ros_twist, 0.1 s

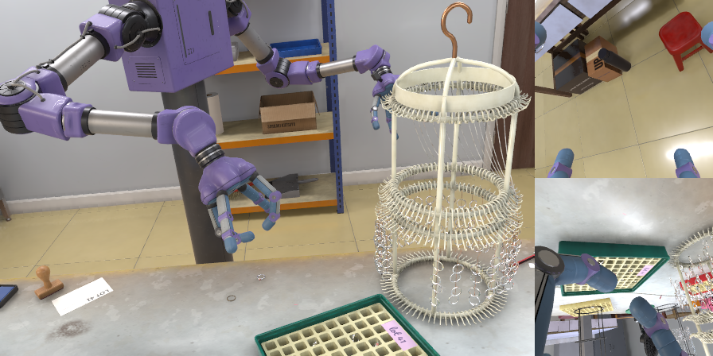R 577 -531 928, 59 -12 -80, 78 34 52, 26, tips 0 -23 163, 146 0 157, 0 23 163, -146 0 157. L 668 327 898, 54 -55 -64, -72 -70 -1, 195, tips 0 110 179, 110 0 179, 0 -110 179, -110 0 179. Camera 1049 -1260 1458, -47 78 -42, 88 47 -11

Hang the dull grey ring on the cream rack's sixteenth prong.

right_twist: {linear: {x: -0.070, y: -0.030, z: -0.031}, angular: {x: 0.13, y: 0.58, z: 0.02}}
right_gripper: {position: 0.026}
right_thumb: {thumb_x: 0.000, thumb_y: 0.000, thumb_z: 0.000}
right_index: {index_x: 0.000, index_y: 0.000, index_z: 0.000}
right_middle: {middle_x: 0.000, middle_y: 0.000, middle_z: 0.000}
right_ring: {ring_x: 0.000, ring_y: 0.000, ring_z: 0.000}
left_twist: {linear: {x: 0.000, y: 0.000, z: 0.000}, angular: {x: 0.00, y: 0.00, z: 0.00}}
left_gripper: {position: 0.195}
left_thumb: {thumb_x: 0.000, thumb_y: 0.000, thumb_z: 0.000}
left_index: {index_x: 0.000, index_y: 0.000, index_z: 0.000}
left_middle: {middle_x: 0.000, middle_y: 0.000, middle_z: 0.000}
left_ring: {ring_x: 0.000, ring_y: 0.000, ring_z: 0.000}
